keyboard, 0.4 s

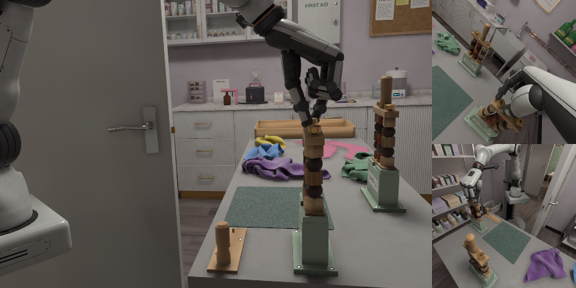R 189 103 740, 3 100 0, 100 -3 4, 0, tips 5 53 177, 38 79 178, 10 64 99, -14 59 88, -30 58 80. Base. Camera 1187, -1 20 98, 100 5 0

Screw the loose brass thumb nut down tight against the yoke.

> thumb 5 -2 0 index -3 2 -1
